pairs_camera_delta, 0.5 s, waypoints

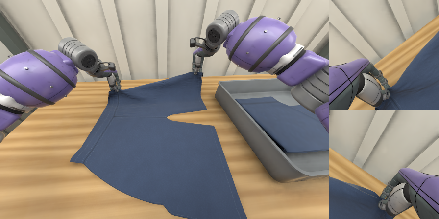R 152 -185 543, 1 69 73, -5 -73 69, 1, tips 16 42 123, 19 59 126, 4 57 125, -12 52 122. L -231 -95 528, 0 70 71, 1 71 -70, 0, tips 18 -44 122, 23 -57 125, 4 -53 123, -12 -53 122. Base. Head -9 43. Camera 1151, 0 -73 -68

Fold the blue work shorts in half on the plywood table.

R: position x=-1 y=-8 z=-61 rotation rx=+2.6 ry=-0.2 rz=+0.3 grip=-1 thumb thumb_x=+3 thumb_y=+26 thumb_z=-13 index index_x=+0 index_y=-20 index_z=-8 middle middle_x=+1 middle_y=-10 middle_z=-4 ring ring_x=+0 ring_y=-1 ring_z=+0 | L: position x=+0 y=-4 z=-25 rotation rx=+1.5 ry=-0.7 rz=-0.7 thumb thumb_x=+1 thumb_y=-25 thumb_z=-13 index index_x=-4 index_y=+17 index_z=-7 middle middle_x=+1 middle_y=+5 middle_z=-3 ring ring_x=+0 ring_y=+1 ring_z=+0 | base forward=+0 left=+0 turn_left=+0.0 | head pan=-0.1 tilt=+0.0
